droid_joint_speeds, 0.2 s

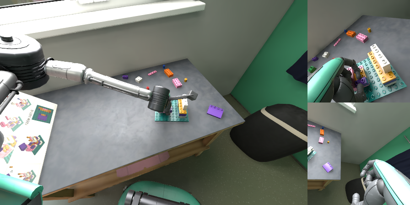R joints 62 113 -17 138 103 -71 40, 380 -298 355, 1 0 -100, 100 0 1, 28, tips 16 17 107, 16 76 108, 7 43 74, -10 40 66, -22 40 59. L joints 103 33 -116 115 41 -69 115, 493 40 43, -1 -15 -99, -97 -22 5, 4, tips 19 -33 107, 23 -58 108, 7 -45 63, -10 -43 56, -22 -42 51. Torso joints 171. Base. Head 12 40. Camera 176 18 506, 59 16 -79, 20 -98 -5

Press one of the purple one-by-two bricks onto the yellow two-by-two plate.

[-0.01, 0.00, 0.00, 0.00, -0.01, 0.00, 0.00, 0.71, 0.000, 0.000, 0.000, 0.000, 0.000, 0.000, 0.000, 0.000, 0.000, 0.000, 0.000, 0.000, 0.000, 0.000, 0.000, 0.00, 0.00, 0.01, -0.01, 0.01, 0.01, -0.02, 0.95, 0.000, 0.052, 0.022, 0.002, -0.048, 0.024, 0.000, 0.000, 0.000, 0.000, 0.000, 0.000, 0.000, 0.000, 0.000, 0.001, 0.000, 0.000, 0.00, 0.00, 0.00]
